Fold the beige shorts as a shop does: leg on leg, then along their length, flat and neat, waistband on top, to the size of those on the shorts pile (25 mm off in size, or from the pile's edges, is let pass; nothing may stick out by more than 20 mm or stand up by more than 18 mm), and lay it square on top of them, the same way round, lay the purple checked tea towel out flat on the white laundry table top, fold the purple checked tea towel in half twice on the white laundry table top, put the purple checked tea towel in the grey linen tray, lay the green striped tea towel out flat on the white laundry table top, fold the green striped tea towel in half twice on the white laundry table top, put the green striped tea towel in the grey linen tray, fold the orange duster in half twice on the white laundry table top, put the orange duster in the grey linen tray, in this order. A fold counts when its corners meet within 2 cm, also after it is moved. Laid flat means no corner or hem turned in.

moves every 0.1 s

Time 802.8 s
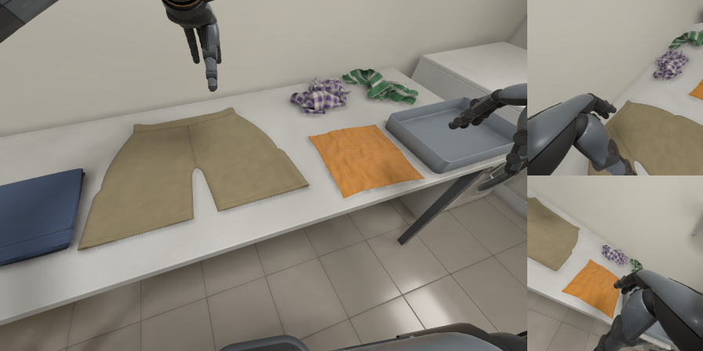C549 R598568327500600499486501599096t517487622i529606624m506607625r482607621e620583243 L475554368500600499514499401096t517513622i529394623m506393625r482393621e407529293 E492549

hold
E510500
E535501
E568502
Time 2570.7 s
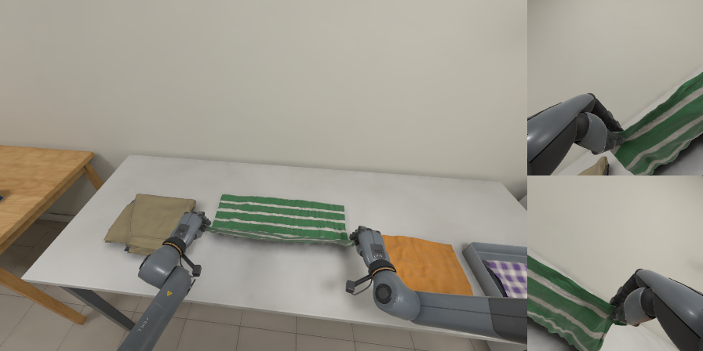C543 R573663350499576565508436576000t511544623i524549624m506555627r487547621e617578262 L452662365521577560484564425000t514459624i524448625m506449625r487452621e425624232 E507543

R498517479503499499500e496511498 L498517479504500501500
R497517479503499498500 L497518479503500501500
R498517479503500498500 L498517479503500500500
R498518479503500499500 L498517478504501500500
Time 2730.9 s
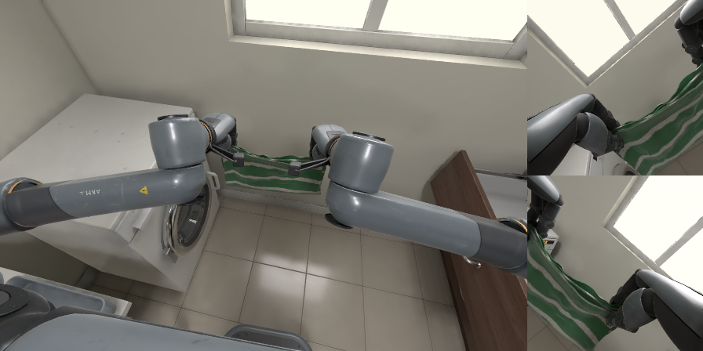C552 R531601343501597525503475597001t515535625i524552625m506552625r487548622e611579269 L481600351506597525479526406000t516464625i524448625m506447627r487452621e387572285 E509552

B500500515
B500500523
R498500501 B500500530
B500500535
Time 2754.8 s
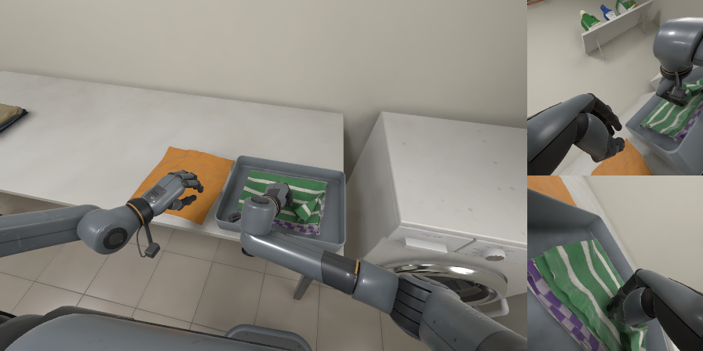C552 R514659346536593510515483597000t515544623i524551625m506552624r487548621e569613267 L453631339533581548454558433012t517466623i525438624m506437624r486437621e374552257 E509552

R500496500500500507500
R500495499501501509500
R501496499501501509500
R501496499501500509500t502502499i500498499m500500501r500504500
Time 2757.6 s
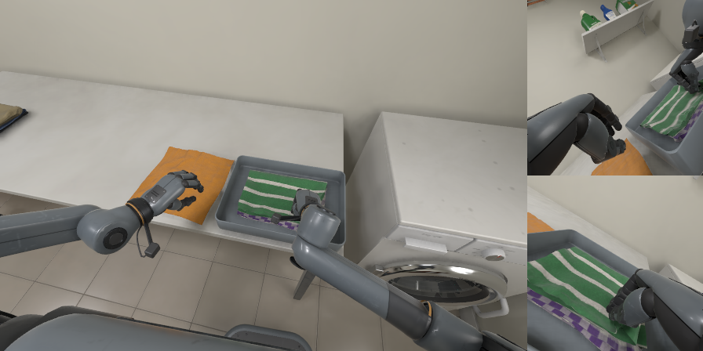C552 R525656338487598513523490597000t514543623i524549624m506552625r487548621e591613245 L454631339533581548454558433015t517469623i525437625m506437625r486437621e374552257 E509552

R506498496i499489495m500494497
R505498496
R504499497
R503499498i499488495
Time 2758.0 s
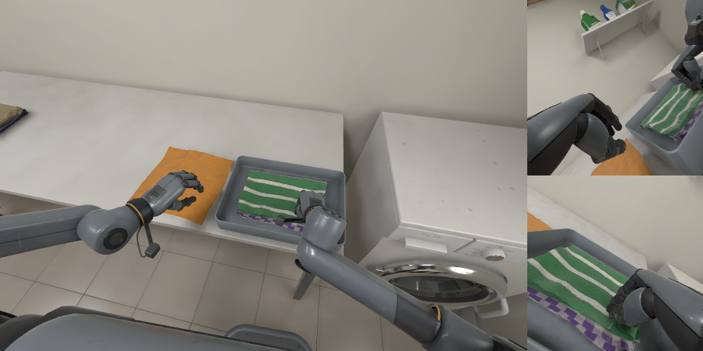C552 R527655336487598513523490597000t514544623i524550625m506552625r487548621e593613243 L453632339533581548454558433015t517469623i525437625m506437625r486437621e374552257 E509552

hold
hold
Rm500494497
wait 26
R501500499
R503500498
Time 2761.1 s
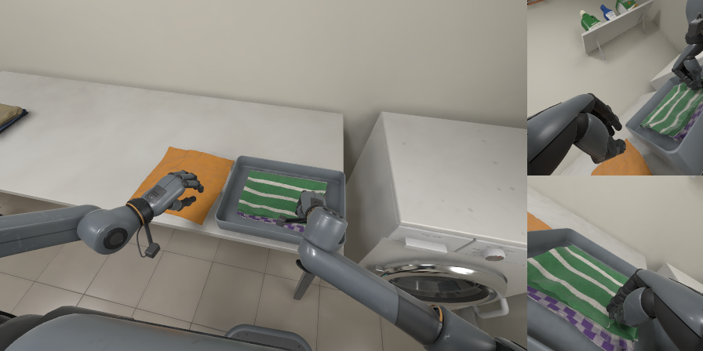C552 R528655336487598513523490597000t514544623i524550625m506553625r487548621e594613243 L454632339533581548454558433015t517469623i525437625m506437625r486437621e374552257 E509552

R506500497
R507500496501500499500
R507499495
R507499495
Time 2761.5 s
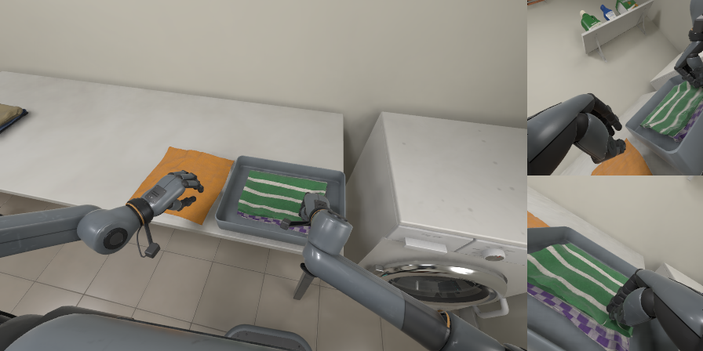C552 R530655334488598514523489597000t514544623i524550625m506553625r487548621e596612240 L453632339533581548454558433015t517469623i525437625m506437625r486437621e374552257 E509552

R507499496
R507499497
R508499497
R509499496
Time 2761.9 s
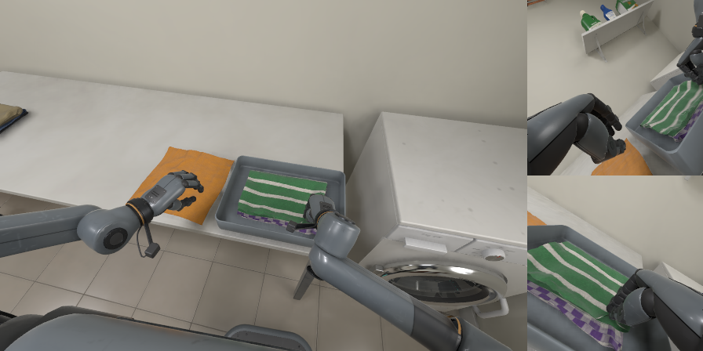C552 R534655333488598514523489597000t514544623i524550625m506553625r487548621e598610238 L454632339533581548454558433015t517469623i525437625m506437625r486437621e374552257 E509552

R509499496
R508498497
R508498497e508494497
R507498497
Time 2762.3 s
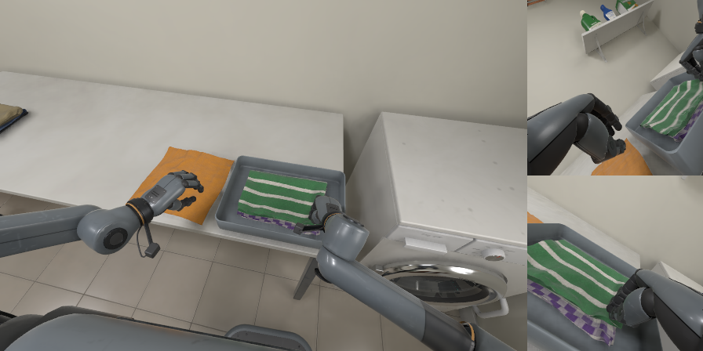C552 R537654332488598514523489597000t514544623i524550625m506553625r487548621e601608235 L453632339533581548454558433015t517469623i525437625m506437625r486437621e374552257 E509552

R506497498
R505496498
R505494498
R504493498
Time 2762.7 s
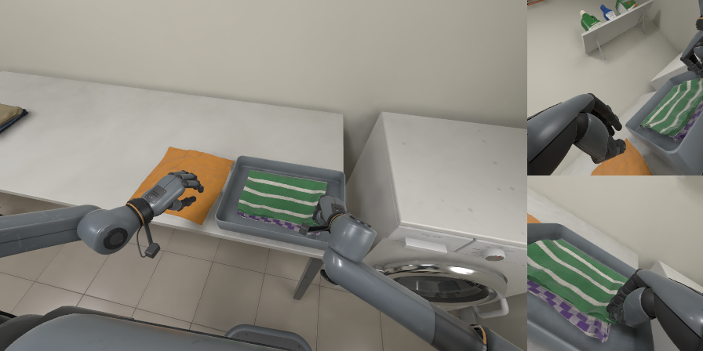C552 R540652330488598514523489597000t514544623i524550625m506553625r487548621e603607234 L453632339533581548454558433015t517469623i525437625m506437625r486437621e374552257 E509552

R503492498
R502491498
R501492499501500499500
R500492499503500498500t503500500i500500499m500499500r500504500
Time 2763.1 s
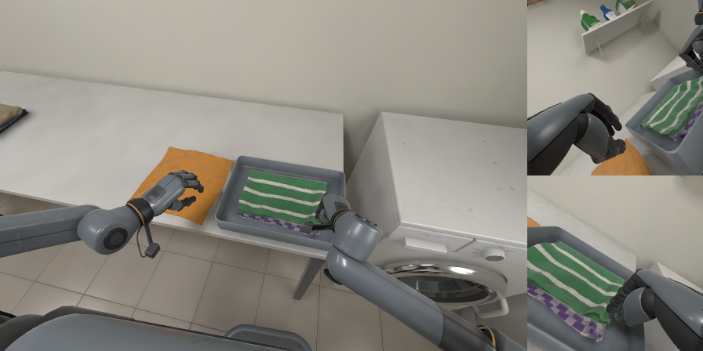C552 R541649330488598514523489597000t514544623i524550625m506553625r487548621e604606234 L453632339533581548454558433015t517469623i525437625m506437625r486437621e374552257 E509552

R499492499503501498500t502498500i500501500m500499500
R499492499503501498500i500501500m500500499
R499492499503500497500t501501499m500499499
R498492499503500497500t501503499i500498499
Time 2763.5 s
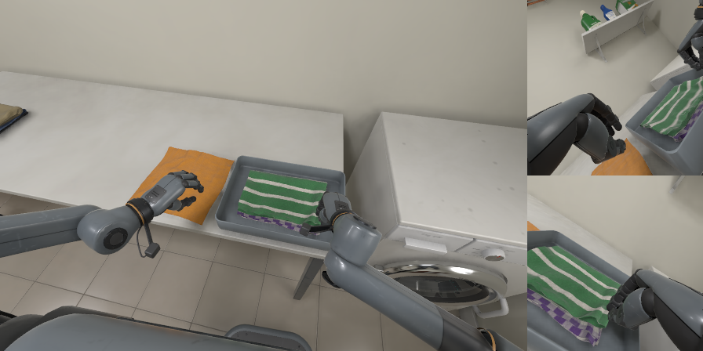C552 R541645329492598519523483596000t515542623i524552625m506553625r487551621e604606233 L454632339533581548454558433015t517469623i525437625m506437625r486437621e374552257 E509552

R497492500503500498500t501504499i500497499m500498500
R497492500503501498500
R497492500503501498500
R497493500503500498500t501503499i500498499
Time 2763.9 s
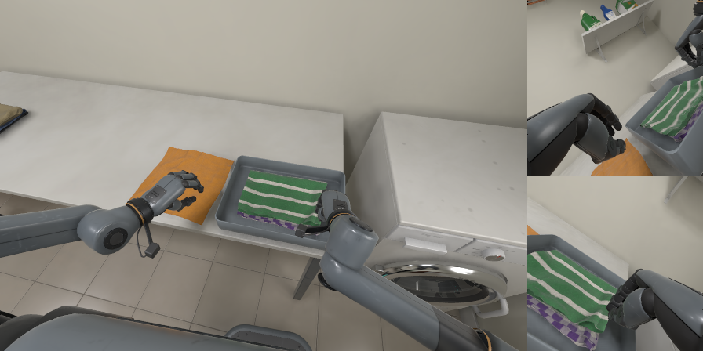C552 R539642330495597524523478595000t515542623i524552625m506552625r487552621e603607233 L453632339533581548454558433015t517469623i525437625m506437625r486437621e374552257 E509552

R498495500502500498500
R498497500e501500504
hold
hold
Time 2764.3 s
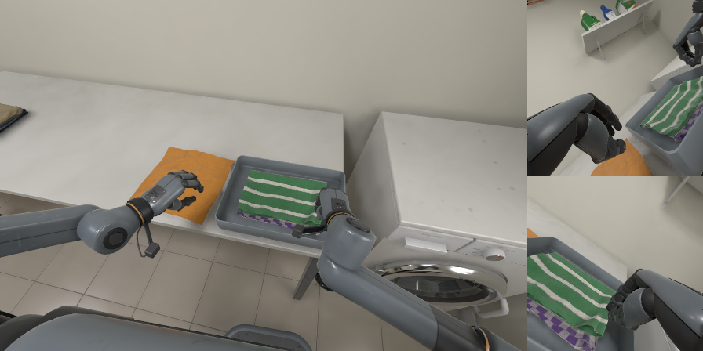C552 R539640330497597526523476594000t515542623i524552625m506552625r487552621e603607235 L453631339533581548454558433015t517469623i525437625m506437625r486437621e374552257 E509552

R500500500
hold
hold
hold
hold
hold
hold
hold
hold
hold
hold
hold
hold
hold
hold
hold
hold
hold
hold
hold
hold
hold
hold
hold
hold
hold
hold
hold
Ri500499500
hold
hold
hold
hold
hold
Ri500498499
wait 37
R498500502501499499500 L505501503499498500500t500499500i500501500r500501500
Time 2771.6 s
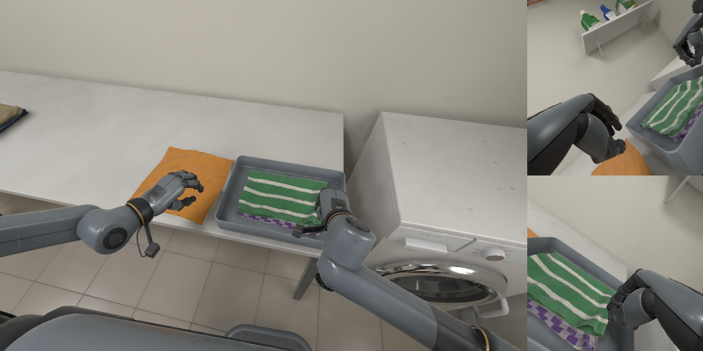C552 R539640330497597525523476594000t515542623i524552625m506552625r487552621e603607235 L453631339533581548454558433015t517469623i525437625m506437625r486437621e374552257 E509552

R495499505502498498500 L511502507497495501500t500497500i500502500m500502500r500502500
R492499508503498498500 L516503510496492502500t500496499i500502499m500502499r500503500
R490498510503497498500 L520504512495490502500t500498500i500502500m500503500r500502500
R488498510503496497500 L522505513494489502500t500499500m500501500r500503500
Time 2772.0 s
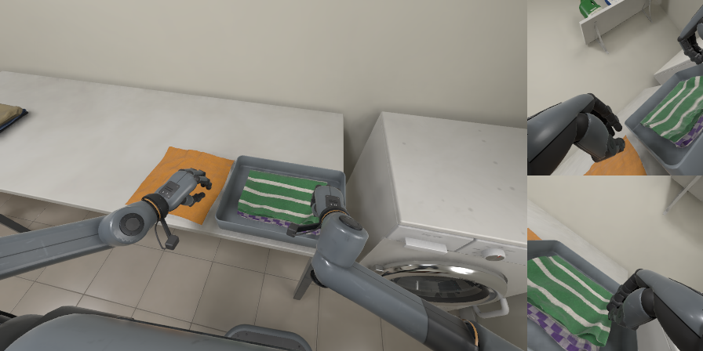C552 R536639333499596529519472594000t515542623i524552625m506552625r487552621e601608238 L460633343526585546461553425010t517466623i525439624m506439624r486439621e375566255 E509552

R489499511504496497500 L522506514494489503500t500495498i500504499m500502499r500504500
R489499511504497497500 L522506514494489504500t500497500i500503500m500503500
R489499510503497497500 L522506513494489503500t500497499i500502499m500502499r500505500
R490498509503497498500 L520505511494490503500t500503502i500500501m500501501r500502500e516522526
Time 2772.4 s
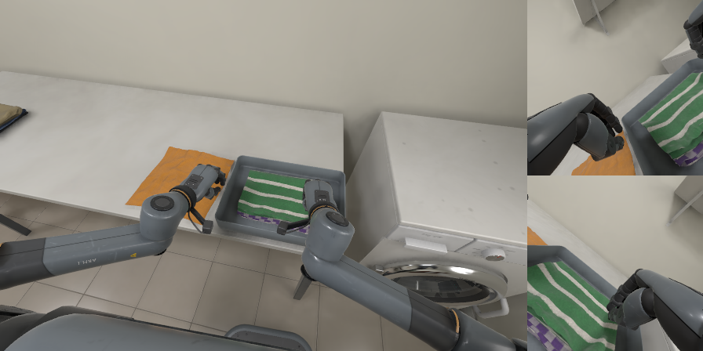C552 R531639337502594534513466593000t515542623i524552625m506552625r487552621e598610243 L469635348517589542470545416005t517463622i524442624m506442624r486443621e380577266 E509552

R492498508503497498500 L517504509495491503500t500499501i500504500m500505500r500505500e515518523
R494499506 L513503507496494502500t500498501i500503501m500504501
R495500504501498499500 L509502505497496501500t500495500i500505500m500505500
L504500503t500495500i500504500m500504500r500502500
